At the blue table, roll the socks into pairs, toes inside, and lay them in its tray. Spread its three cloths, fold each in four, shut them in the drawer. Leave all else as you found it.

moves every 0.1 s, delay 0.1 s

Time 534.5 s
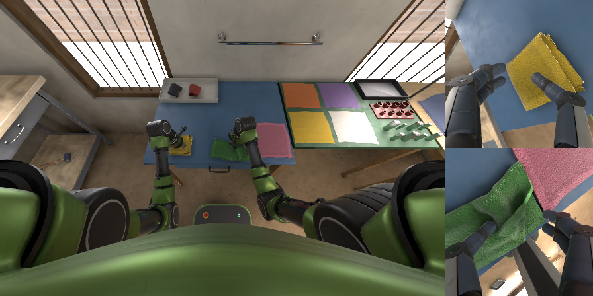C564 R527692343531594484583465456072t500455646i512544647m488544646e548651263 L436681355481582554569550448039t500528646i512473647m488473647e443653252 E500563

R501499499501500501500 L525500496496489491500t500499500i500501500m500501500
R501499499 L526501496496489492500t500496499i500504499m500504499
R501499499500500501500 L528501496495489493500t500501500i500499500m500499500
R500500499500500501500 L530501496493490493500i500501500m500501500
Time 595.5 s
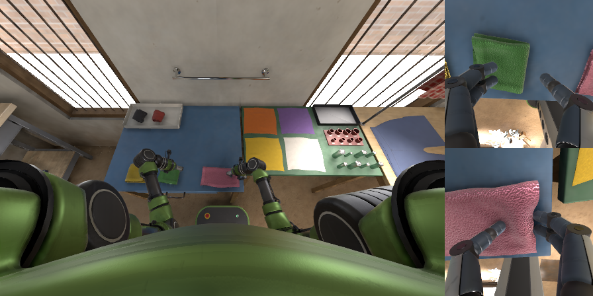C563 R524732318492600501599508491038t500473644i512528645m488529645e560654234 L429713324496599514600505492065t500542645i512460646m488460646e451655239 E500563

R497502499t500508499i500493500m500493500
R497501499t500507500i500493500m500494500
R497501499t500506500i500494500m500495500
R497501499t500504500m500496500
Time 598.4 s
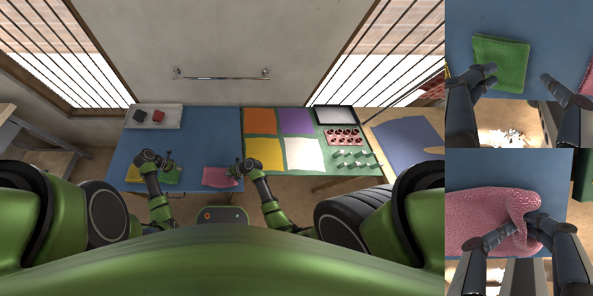C563 R516732316491600501599509491008t500489642i512514645m488515645e558654233 L426713321496599514600505492065t500542645i512460646m488460646e448654237 E500563

R494483500500500492500t500506498 L494499499502499500500
R493483500500500491500 L494499499502499500500
R492485499499500490500 L494500499502498501500
R490487500499500490500m500493498 L494500499
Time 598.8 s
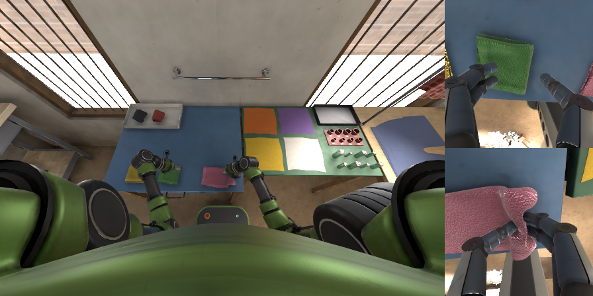C563 R514726316501600500600499491008t500489642i512514645m488515645e559654234 L424713321496599516600505493065t500542645i512460646m488460646e449654237 E500563

R489488500499500489500 L493500499501498501500
R488489500499500489500 L493499499
R487489500499500488500i500493498 L492499499502498500500
R487491500499500488500 L492499499
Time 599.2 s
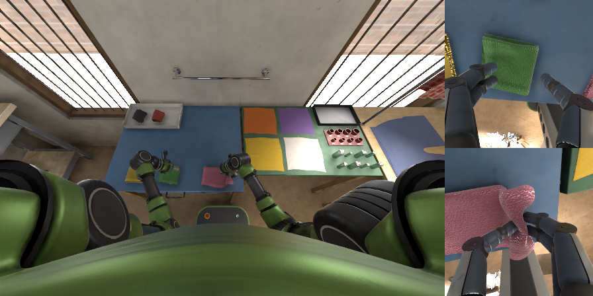C563 R510722316514599499599486491007t500490642i512514646m488515646e558655238 L421713321494598517600506496065t500542645i512460646m488460646e449654237 E500563

R486492500499500488500i500492497 L492500499502498500500
R486494500499500487500t500506498m500492497 L492500499502498501500
R484494500499500487500 L492500499502498501500
R483494500499500487500 L492499499
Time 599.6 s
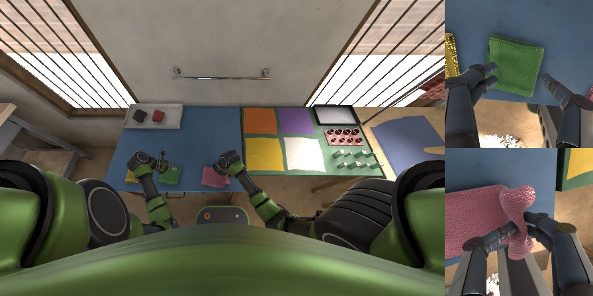C563 R506719317529596498595471492007t500490642i512514646m488515646e555655244 L419713321494598519600507498065t500542645i512460646m488460646e449654237 E500563

R483495500499500487500 L492499499502498501500
R483497500499500488500 L492499499
R482498500499500488500 L493500498502498500500
R482500500499500488500 L492500499502498500500
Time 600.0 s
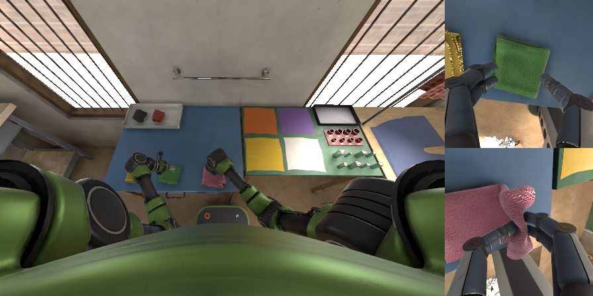C563 R500718317543590496590456492006t500491642i512514646m488515646e549654252 L416713321493597521600507500065t500542645i512460646m488460646e450654237 E500563

R481502500499500488500 L492500499
R481504500499500488500t500505499 L493499499502498501500
R481505500499500489500 L493499499
R482506501499500490500 L494499499502498501500
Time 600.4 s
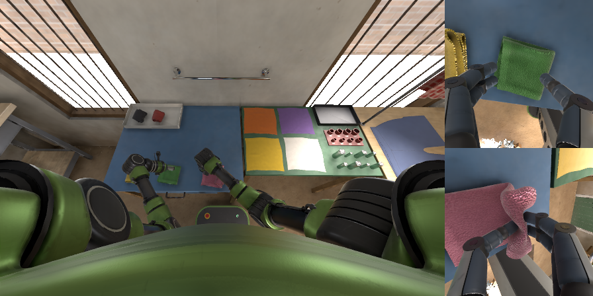C563 R494719317557582495582443493006t500491642i512514646m488515646e541653259 L413713321492597523600508503065t500542645i512460646m488460646e450654238 E500563

R482507501499500491500t500506498i500492497 L494499499
R483508500499500492500 L495499499
R484509500500500493500 L495499499501499500500
R485510500500500494500i500491497m500491497 L495500499
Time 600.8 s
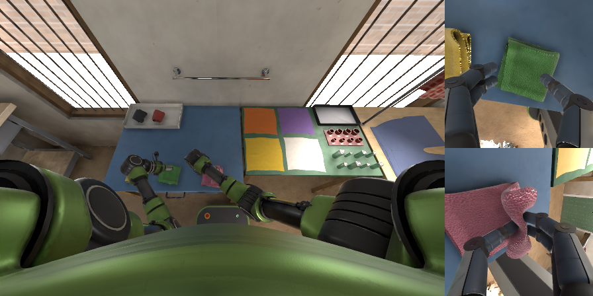C563 R488721318566575494575434494006t500491642i512514646m488515646e531649266 L411713321491597524600508504065t500542645i512460646m488460646e450654238 E500563

R486510500500500494500 L496500499501499501500
R491507500 L498499499501499501500
Rt500506498
hold
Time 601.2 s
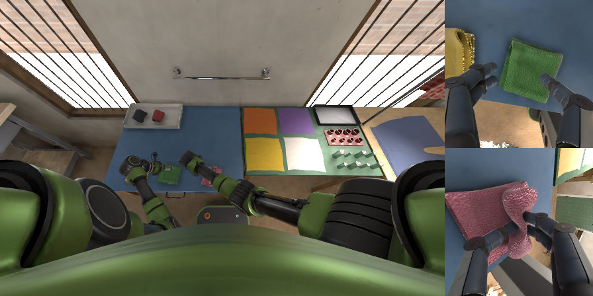C563 R483725318570571494571429494006t500491642i512513646m488514646e522645270 L409713321490596525599508505065t500542645i512460646m488460646e450654238 E500563

R501499499 L501499499
hold
R500500499
R500502499
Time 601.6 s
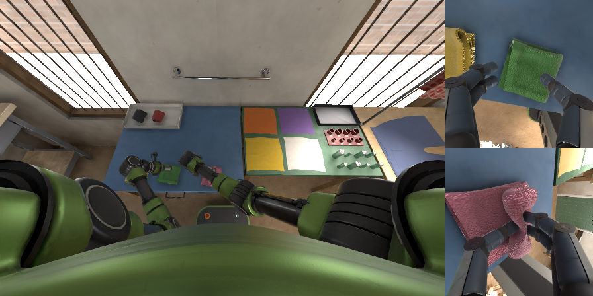C563 R483725318570571494571430494006t500491642i512514646m488514646e522645270 L409713321490596525599509506065t500542645i512460646m488460646e450654238 E500563

R499503499
R498505499
R498506500
R498506499
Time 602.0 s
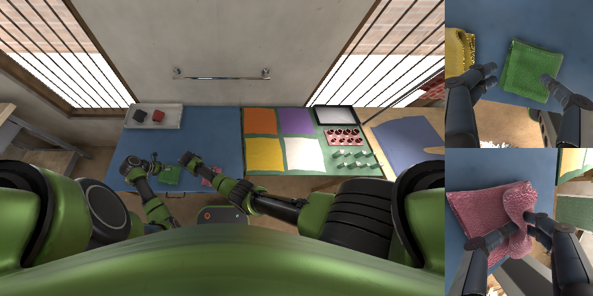C563 R482726318570571494571430494006t500491642i512514646m488514646e521645271 L409713321490596525599509506065t500542645i512460646m488460646e450654238 E500563

R499505499
hold
hold
hold
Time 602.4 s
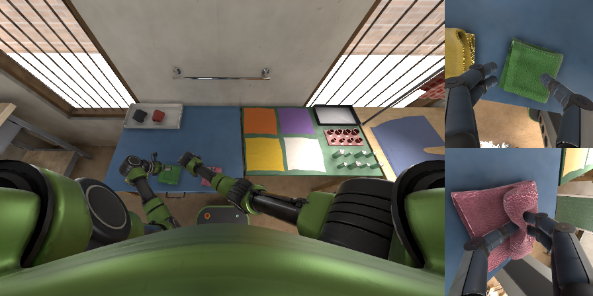C563 R482728318570571494571430494006t500491642i512514646m488514646e519644272 L409713321490596525599509506065t500542645i512460646m488460646e450654238 E500563

R501499499
R502498499t500502500i500494498m500494498
R503497499t500495502i500500499m500499499
R504497499t500490503i500505500m500504500
R504497499t500488502i500507500m500506500
R504498499t500490502
